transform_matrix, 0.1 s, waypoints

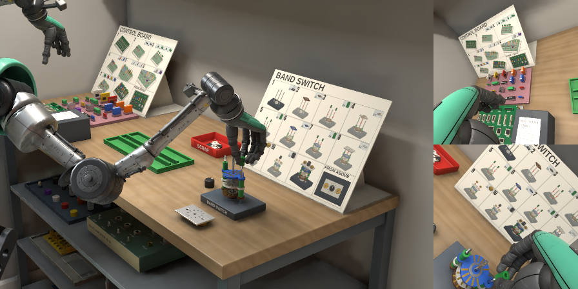R 246 -726 983, 0 0 -100, 92 -40 0, 4, tips 15 38 124, 21 58 125, 4 57 125, -13 52 121, -28 53 109. L 506 -66 1127, 0 0 -100, -100 0 0, 96, tips 15 12 123, 21 -106 124, 4 -106 125, -13 -107 122, -28 -104 102. Base. Camera -1091 -1107 1525, 89 30 -34, 32 -95 1
right matrix: 0.399 0.917 0.001 0.246 0.917 -0.399 -0.003 -0.726 -0.002 0.002 -1.000 0.983; gripper: 0.004; thumb: 0.015 0.038 0.124; index: 0.021 0.058 0.125; middle: 0.004 0.057 0.125; ring: -0.013 0.052 0.121; little: -0.028 0.053 0.109
left matrix: 0.001 -1.000 0.000 0.506 -1.000 -0.001 0.000 -0.066 0.000 0.000 -1.000 1.127; gripper: 0.096; thumb: 0.015 0.012 0.123; index: 0.021 -0.106 0.124; middle: 0.004 -0.106 0.125; ring: -0.013 -0.107 0.122; little: -0.028 -0.104 0.102
base: 0.000 0.000 0.000

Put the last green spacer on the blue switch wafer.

right matrix: 0.399 0.917 -0.002 0.246 0.917 -0.399 0.005 -0.726 0.004 -0.003 -1.000 0.983; gripper: 0.000; thumb: 0.015 0.046 0.122; index: 0.021 0.054 0.124; middle: 0.004 0.053 0.124
left matrix: 0.000 -1.000 0.000 0.506 -1.000 0.000 0.000 -0.067 0.000 0.000 -1.000 1.128
